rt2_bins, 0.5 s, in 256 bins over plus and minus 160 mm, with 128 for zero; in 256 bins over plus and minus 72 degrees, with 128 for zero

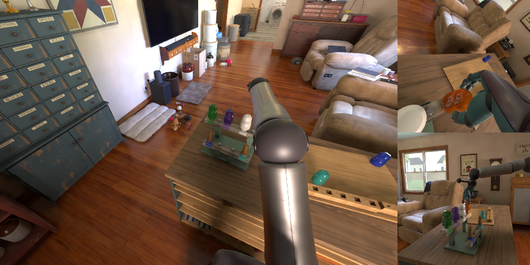R 699 121 237, -2 -2 -100, 61 -79 0, 52, tips 17 14 125, 24 79 125, 6 83 126, -9 40 60, -22 39 55. Base. Camera 18 189 734, 66 30 -69, 41 -91 0

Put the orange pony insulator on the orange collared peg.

0 127 129 127 130 130 227 125 127 130 128 128 127 128 128 125 128 127 129 131 129 128 130 128 128 128
